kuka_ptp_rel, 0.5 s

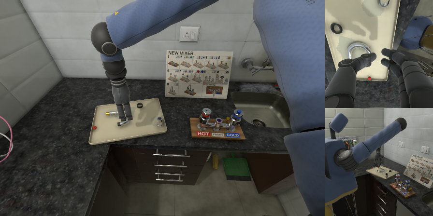R joints 118 8 -114 112 -62 19 7, 620 114 125, -1 0 -100, -99 -10 1, 12, tips 0 -18 176, 15 16 178, -15 17 178. Torso joints 659. Base. Head -6 44. Camera 138 -11 619, 71 -7 -70, -10 -99 0

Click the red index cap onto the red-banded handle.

PTP_REL {A1 -4.59, A2 -13.36, A3 2.60, A4 -15.25, A5 -2.76, A6 1.51, A7 17.00}
GRIP(12.1)
